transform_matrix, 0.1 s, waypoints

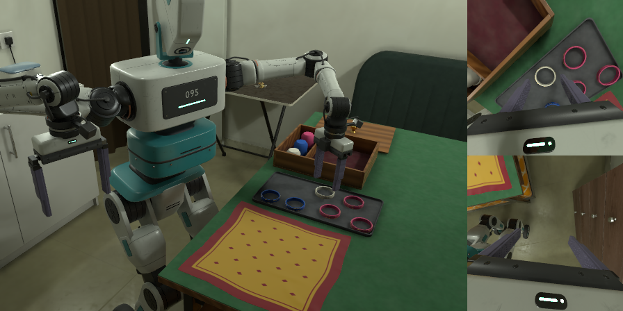R 277 -426 228, 0 0 -100, 0 -100 0, 128. L 439 328 58, -1 0 -100, 98 -21 -1, 80. Base. Camera 1089 -714 766, -64 61 -47, 68 74 3
right matrix: 1.000 0.001 0.000 0.277 0.001 -1.000 0.000 -0.426 0.000 0.000 -1.000 0.228; gripper: 0.128
left matrix: 0.209 0.978 -0.011 0.439 0.978 -0.209 0.004 0.328 0.002 -0.012 -1.000 0.058; gripper: 0.080
base: 0.000 0.000 0.000

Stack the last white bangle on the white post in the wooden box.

left matrix: 0.210 0.978 -0.003 0.439 0.978 -0.210 0.003 0.329 0.002 -0.004 -1.000 0.055
